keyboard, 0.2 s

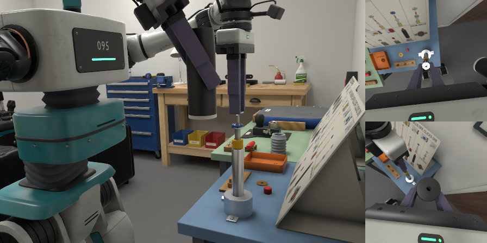R 41 36 522, 49 87 9, 18 0 -98, 49. L 118 112 664, 0 100 0, -45 0 -89, 25. Base. Camera 1167, -1 20 98, 100 4 0

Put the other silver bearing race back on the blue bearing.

R> x10 L> a1 f4 w1 x25
